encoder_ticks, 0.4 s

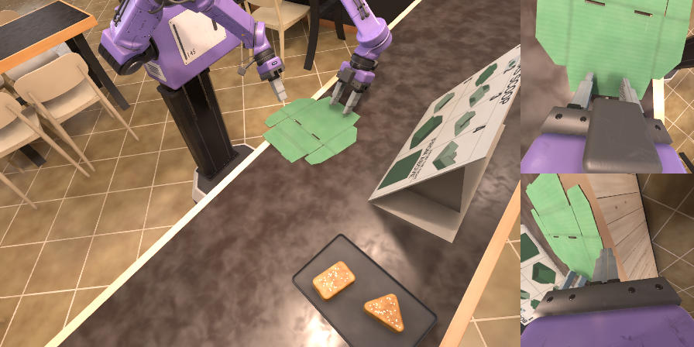R joints 135 -14 56 111 -68 -70 62, 405 53 24, 56 -16 -82, -78 22 -58, 0. L joints 114 20 35 67 8 -72 -78, 589 118 20, -13 -48 -87, -96 27 -1, 50. Torso joints 714. Base. Camera 948 -538 647, -49 38 -78, 74 65 -15
3589,1883,2685,3315,1278,1252,2759,0,3341,2273,2450,2815,2135,1229,1166,50,714,0,0,2048

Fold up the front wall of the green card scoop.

3484,1909,2664,3279,1203,1207,2771,0,3329,2270,2449,2815,2132,1242,1161,50,712,0,0,2048
